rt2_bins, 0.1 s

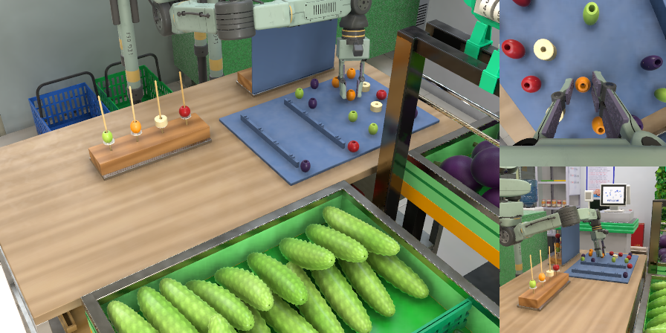R 548 434 38, 29 -7 -95, -24 -97 0, 31. Base. Camera 1928 -240 934, -76 21 -61, 27 96 -1

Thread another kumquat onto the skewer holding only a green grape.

0 128 128 128 128 128 128 210 128 128 128
